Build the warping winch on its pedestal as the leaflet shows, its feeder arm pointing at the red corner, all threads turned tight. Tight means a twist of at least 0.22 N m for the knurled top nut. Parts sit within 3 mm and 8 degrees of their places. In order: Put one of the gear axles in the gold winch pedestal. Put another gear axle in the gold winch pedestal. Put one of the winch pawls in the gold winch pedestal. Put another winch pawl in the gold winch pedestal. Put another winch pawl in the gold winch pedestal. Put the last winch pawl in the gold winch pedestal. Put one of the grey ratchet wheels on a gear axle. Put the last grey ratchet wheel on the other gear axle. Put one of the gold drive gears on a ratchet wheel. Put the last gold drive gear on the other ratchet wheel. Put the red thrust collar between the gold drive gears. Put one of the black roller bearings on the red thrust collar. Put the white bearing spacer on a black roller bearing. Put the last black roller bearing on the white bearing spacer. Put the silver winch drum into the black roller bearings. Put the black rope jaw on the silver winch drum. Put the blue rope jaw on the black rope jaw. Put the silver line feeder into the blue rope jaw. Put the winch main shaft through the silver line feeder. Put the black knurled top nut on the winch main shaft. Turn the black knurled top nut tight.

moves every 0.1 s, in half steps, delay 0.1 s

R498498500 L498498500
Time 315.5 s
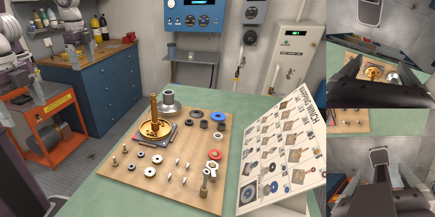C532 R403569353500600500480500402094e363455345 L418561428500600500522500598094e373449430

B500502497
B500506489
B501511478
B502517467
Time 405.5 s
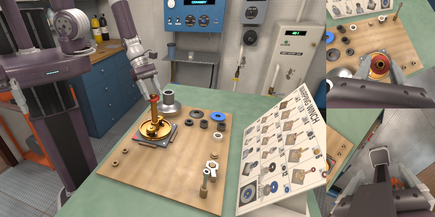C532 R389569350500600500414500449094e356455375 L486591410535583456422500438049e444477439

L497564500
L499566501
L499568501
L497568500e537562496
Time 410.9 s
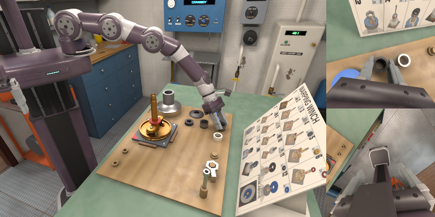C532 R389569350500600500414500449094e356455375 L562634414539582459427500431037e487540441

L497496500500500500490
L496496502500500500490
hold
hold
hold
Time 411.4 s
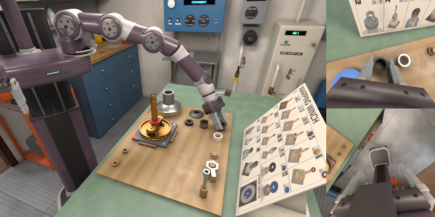C532 R390569350500600500414500449094e356455375 L562634414539582459427500431037e487540441

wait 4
L496496499
hold
hold
hold
L493472502
L486446501
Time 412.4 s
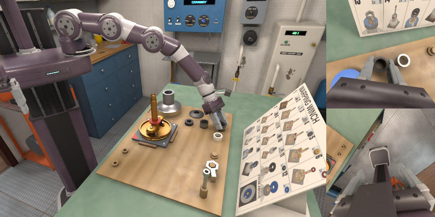C532 R390569350500600500414500449094e356455375 L562634413539582459427500431037e487540440

L463428499
L436424495500502500500
L419420496500504500500
L412420495
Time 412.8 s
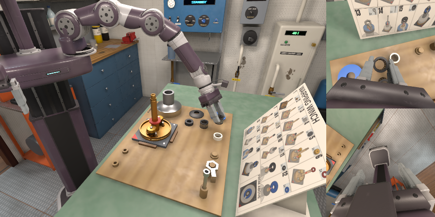C532 R390569350500600500414500449094e356455375 L556621413540582459428501431037e487521440

L412422495500504503500
L412424495500506503500
L412424495
L412422495499504501500
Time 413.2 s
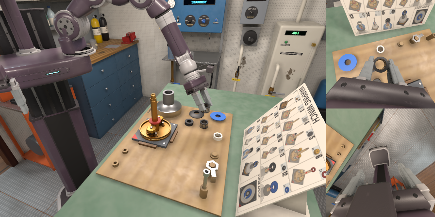C532 R389569350500600500414500449094e356455375 L539605412539582458426501433037e478499440

L412422495499504501500
L412422495500506503500
L411426493
L406434492500504503500
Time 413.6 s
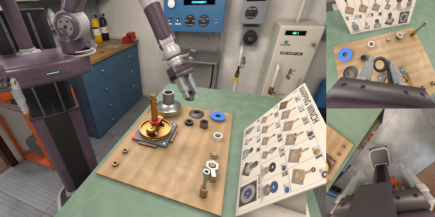C532 R389569350500600500414500449094e356455375 L521589412538582457424501434037e464481440

L398452492499504501500
L391468494499506501500
L391484494
L398498492500504503500e442482498
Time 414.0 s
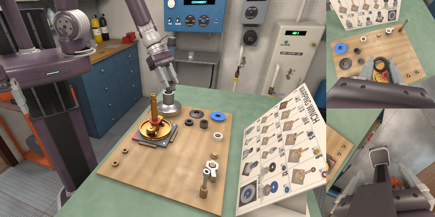C532 R389569350500600500414500449094e356455375 L501579410537582456423501436037e448469440

L428516496e479496497
L462526497e510510495
L487520499
L497508500
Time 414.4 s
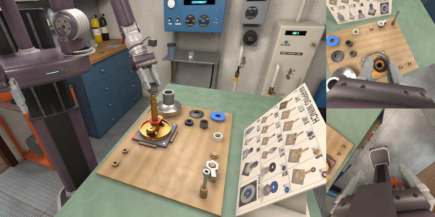C532 R389569350500600500414500449094e356455375 L486581410535583456422500438037e442468439

hold
hold
L496506502
L496516502
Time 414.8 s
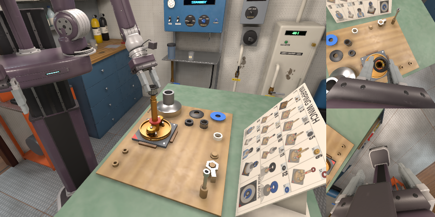C532 R390569350500600500414500449094e356455375 L486582410535583456422499438037e442468439

L497522500
L499520501
L499516501
L499512501
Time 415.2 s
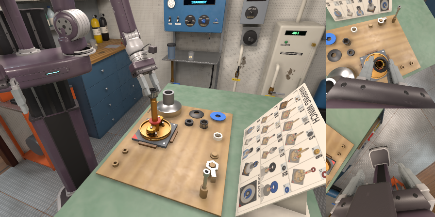C532 R389569350500600500414500449094e356455375 L486586410534583456422499438037e444472439

L497506500
hold
hold
hold
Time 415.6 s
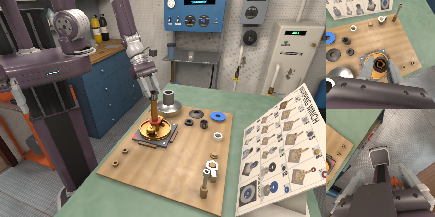C532 R389569350500600500414500449094e356455375 L486588410535583456422499438037e445474439

hold
hold
hold
L499500501
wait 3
L497520500
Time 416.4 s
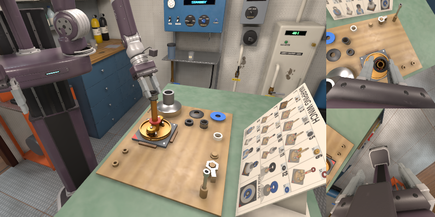C532 R389569350500600500414500449094e356455375 L486589410535583456422499438037e446474439

L497544500
L497560500
L499564501
L499566501
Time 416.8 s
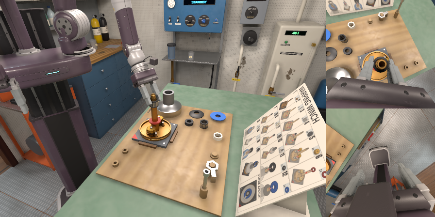C532 R389569350500600500414500449094e356455375 L486598410534583455422499438037e450481438

L497564500
L497556500
L497544500
L496528502
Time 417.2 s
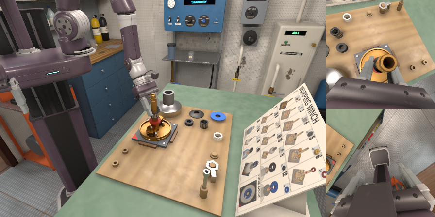C532 R389569350500600500414500449094e356455375 L486612410534583455422499438037e455494438

L497516500
hold
L497500500
hold
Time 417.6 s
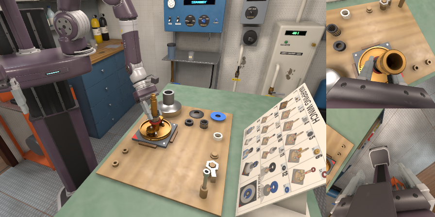C532 R389569350500600500414500449094e356455375 L486615410534583456422499438037e456498437

hold
L499498501500500500510
L499498501500500500509
hold
hold
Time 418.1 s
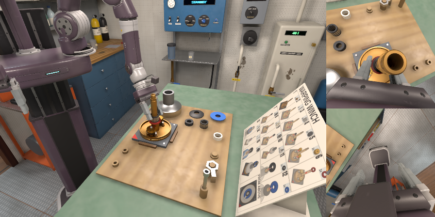C532 R389569350500600500414500449094e356455375 L486615410534583456422499438046e456498437

L492486506
L484466518
L479452535499500499504
L481452553
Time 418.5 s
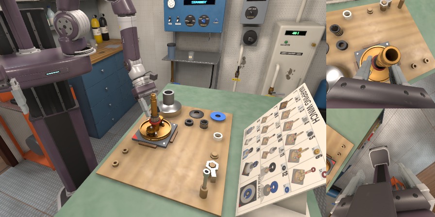C532 R390569350500600500414500449094e356455375 L484611412534583456422499438046e455495439

L501468564500502500500
L529490565
L560510542
L585522500500502500500
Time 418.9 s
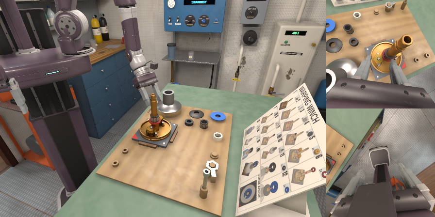C532 R389569350500600500414500449094e356455375 L487606424534582455421499438050e454489449

L598528468
L600528457
L600524454501500499500
L599524455
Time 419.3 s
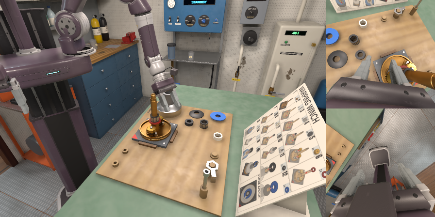C532 R390569350500600500414500449094e356455375 L508612418533583455420499439050e466497446

L597524457500502497500
L600526457
L600526457
L600524457
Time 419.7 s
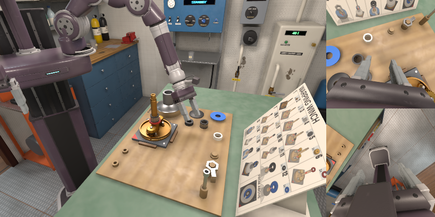C532 R389569350500600500414500449094e356455375 L529618409533582454420499441050e477507439

L597524457501500499500
L595524457
L575526466500500497500
L546528480
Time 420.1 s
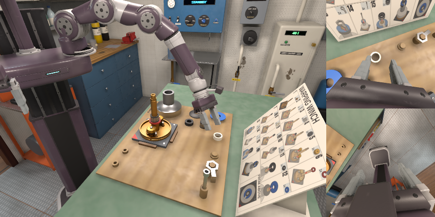C532 R390569350500600500414500449094e356455375 L549625400533583454419499441050e486521434

L519522491
L504510498
hold
hold
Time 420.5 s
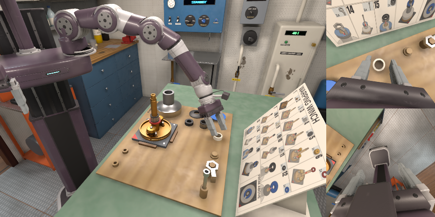C532 R389569350500600500414500449094e356455375 L554629398534582454419500441050e487530432

hold
L499512501
L499528501
L497530503
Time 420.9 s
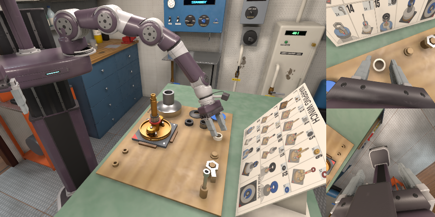C532 R389569350500600500414500449094e356455375 L554631398534582454419500441050e487531432

L499518501500500500500
L497510500
L497504500
hold
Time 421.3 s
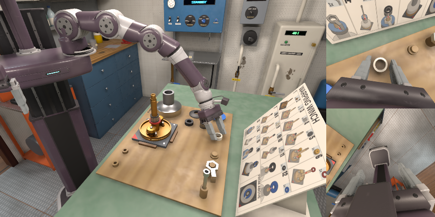C532 R390569350500600500414500449094e356455375 L554635398533582454419500441050e486537433

hold
hold
L497496500500500500460
L497496500500500500460
L497496500500500500464
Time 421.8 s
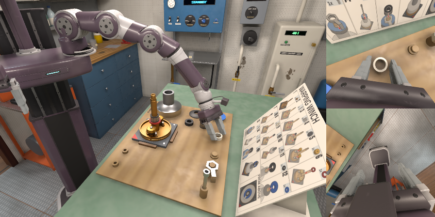C532 R390569350500600500414500449094e356455375 L554635398534582454419500441036e486538433

hold
hold
L496498502
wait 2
L493470502
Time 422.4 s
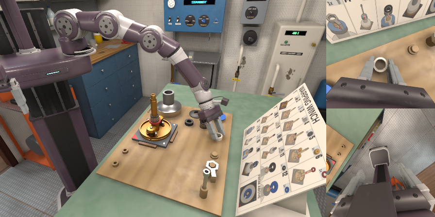C532 R389569350500600500414500449094e356455375 L554635398533582454419500441036e486538433

L486442503
L464422510
L436416517500500500500
L419410520
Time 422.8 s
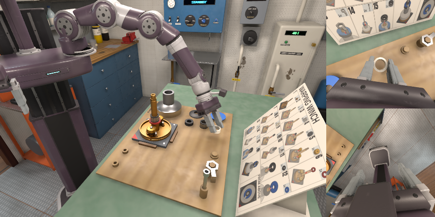C532 R390569350500600500414500449094e356455375 L550624400534582455420501440036e486525433

L414410522500500503500
L416412520500500503500
L416414520
L416414520500500503500
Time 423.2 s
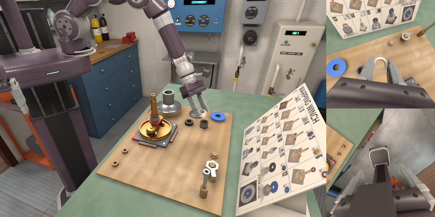C532 R389569350500600500414500449094e356455375 L533606404535582455420501440036e478501435

L416414520
L413416520500500503500
L409420519
L400436514499498501500
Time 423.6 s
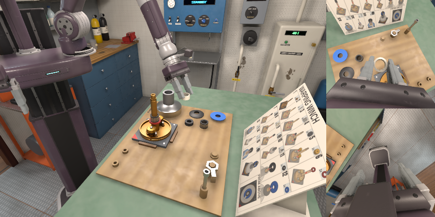C532 R389569350500600500414500449094e356455375 L516588409535582455421501439036e464481438

L391454505
L384474499500500503500
L389494496e435476497
L421514494e472496495
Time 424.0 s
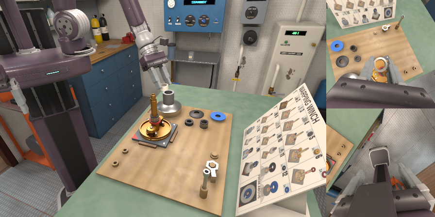C532 R389569350500600500414500449094e356455375 L494579410536582456422500438036e446469440

L459526497e504512496
L484522499
hold
hold
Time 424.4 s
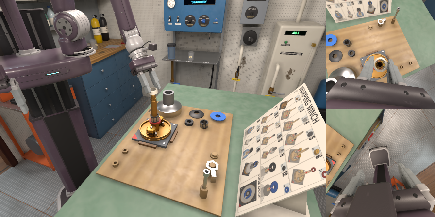C532 R390569350500600500414500449094e356456375 L486584409534583455421499438036e443470439

hold
hold
hold
L497508500
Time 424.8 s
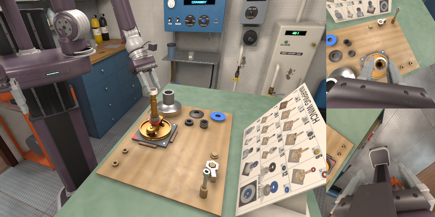C532 R389569350500600500414500449094e356456375 L486584409534583456421499438036e443470439

L499518501
L499522501
L499520501501498499500
L499516501
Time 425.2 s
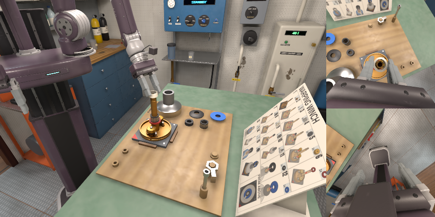C532 R389569350500600500414500449094e356456375 L486588410534583455421499438036e445472439

L496512502
L497506500
hold
hold
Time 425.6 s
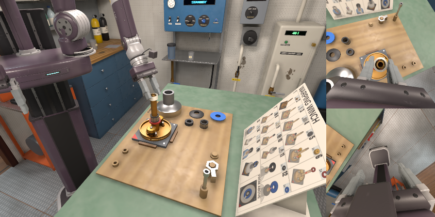C532 R389569350500600500414500449094e356456375 L486590409535583456422500438036e446475438

hold
L496522502
L496546502
L499560501
L499562501
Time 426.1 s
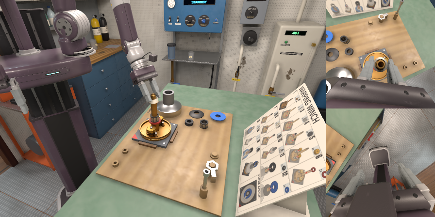C532 R389569350500600500414500449094e356456375 L486595410535583456422500438036e448479438

L499556501
L496546502
L496530502
L496518502
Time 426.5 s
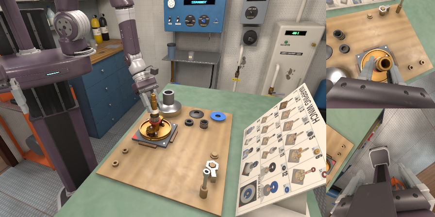C532 R390569350500600500414500449094e356456375 L486607410534583456422500438036e453490438

L497506500
hold
hold
hold
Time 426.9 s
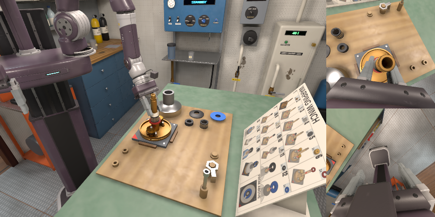C532 R389569350500600500414500449094e356456375 L486610410535583456422500438036e454493437

L499498501500500500510
L499498501500500500508
hold
hold
L492488506
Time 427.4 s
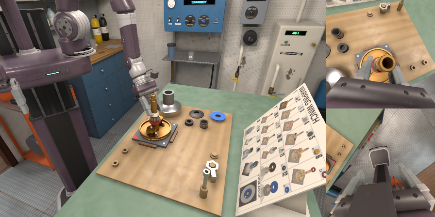C532 R389569350500600500414500449094e356456375 L486610410535583456422500438044e454493437

L482468516
L480454533500500500509
L481452550
L500466565
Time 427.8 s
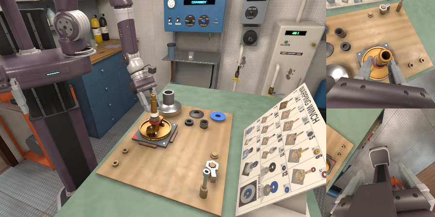C532 R390569350500600500414500449094e356456375 L484604413535583456422500438053e451487440

L527490574499502501500
L559512560
L586530525500502500500
L599536496501502499500
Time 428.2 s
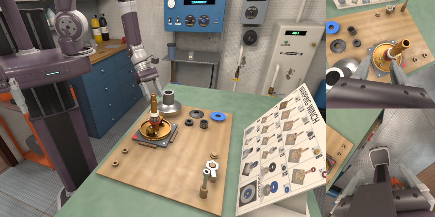C532 R389569350500600500414500449094e356456375 L489601426534583455421499439053e455485451

L604538485
L603536483
L601536485500502497500
L603534486
